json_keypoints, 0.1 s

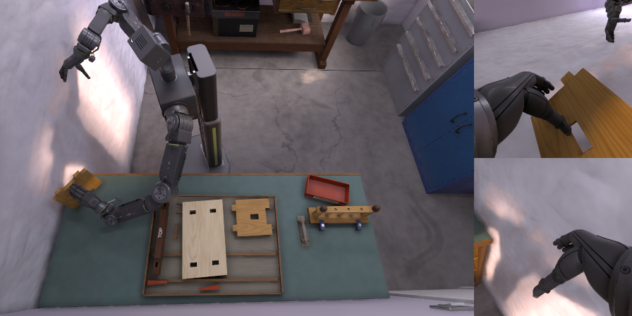R 457 -175 348, 20 17 -97, 98 3 20, 81, tips 13 -10 103, 18 89 104, 3 90 105, -11 90 102, -24 88 86. L 595 277 139, 61 -78 -14, -6 13 -99, 74, tips 13 5 104, 17 -80 106, 3 -82 105, -10 -83 103, -23 -79 90. Base. Camera 97 869 1306, -19 -38 -90, -93 35 5
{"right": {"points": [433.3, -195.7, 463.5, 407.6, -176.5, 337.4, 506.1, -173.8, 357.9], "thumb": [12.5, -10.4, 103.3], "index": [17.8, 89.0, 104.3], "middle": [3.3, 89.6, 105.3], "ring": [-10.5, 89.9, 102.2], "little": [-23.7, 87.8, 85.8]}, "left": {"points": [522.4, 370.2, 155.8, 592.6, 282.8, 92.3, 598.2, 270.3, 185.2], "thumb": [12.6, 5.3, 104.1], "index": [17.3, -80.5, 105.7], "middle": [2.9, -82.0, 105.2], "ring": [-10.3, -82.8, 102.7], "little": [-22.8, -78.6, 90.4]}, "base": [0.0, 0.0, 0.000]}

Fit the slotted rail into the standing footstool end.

{"right": {"points": [433.2, -195.6, 463.4, 407.8, -176.4, 337.3, 506.2, -173.7, 358.0]}, "left": {"points": [519.5, 392.5, 185.9, 590.2, 303.8, 131.4, 594.7, 293.7, 206.3], "thumb": [12.6, -3.4, 104.8], "index": [17.3, -70.5, 104.7], "middle": [2.9, -70.0, 105.2], "ring": [-10.3, -72.8, 101.7], "little": [-22.8, -73.6, 91.4]}}
